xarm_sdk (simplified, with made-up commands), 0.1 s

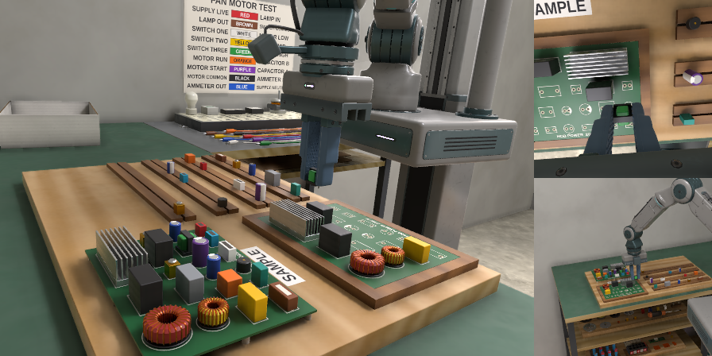R 497 366 88, 0 -1 -100, 14 -99 1, 19. Camera 784 785 216, -45 -86 -26, -89 45 6
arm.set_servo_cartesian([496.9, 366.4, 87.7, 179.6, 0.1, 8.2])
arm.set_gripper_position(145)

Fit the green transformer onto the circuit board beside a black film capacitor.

arm.set_servo_cartesian([483.3, 381.9, 80.5, 179.7, 0.1, 8.2])
arm.set_gripper_position(2)
